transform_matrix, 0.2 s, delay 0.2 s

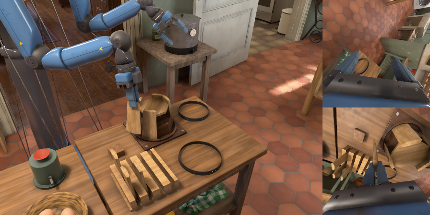R 520 -178 196, 22 -17 -96, 10 98 -14, 12. L 558 303 282, 70 12 -71, 72 -5 70, 94. Base. Camera 864 -917 743, -25 78 -58, 95 30 -1
right matrix: -0.969 0.104 0.223 0.520 0.068 0.984 -0.165 -0.178 -0.236 -0.145 -0.961 0.196; gripper: 0.012
left matrix: -0.052 0.716 0.696 0.558 0.991 -0.047 0.123 0.303 0.121 0.697 -0.707 0.282; gripper: 0.094
base: 0.000 0.000 0.000

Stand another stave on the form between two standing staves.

right matrix: -0.813 0.571 0.113 0.510 0.533 0.808 -0.250 -0.147 -0.234 -0.143 -0.962 0.181; gripper: 0.000
